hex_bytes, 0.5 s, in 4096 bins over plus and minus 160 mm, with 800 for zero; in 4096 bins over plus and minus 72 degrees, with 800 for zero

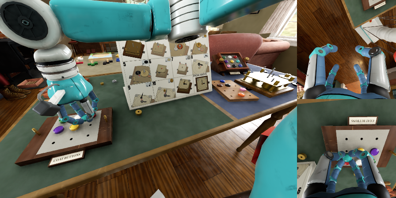R -180 212 197, 0 100 0, -86 0 50, 18, tips 0 -14 123, 16 0 123, 0 17 123, -15 0 122. L -446 -65 -48, 0 100 0, 80 0 60, 61, tips 0 37 123, 37 0 123, 0 -37 123, -37 0 123. Base. Head -37 37. Camera 270, 0 60 80, 100 0 0

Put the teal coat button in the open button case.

7FD7EF8FF800800800FAC80080080080080080080D8007EE80080080080080080080080080081E800800800800800800800800800800800800800800800800800
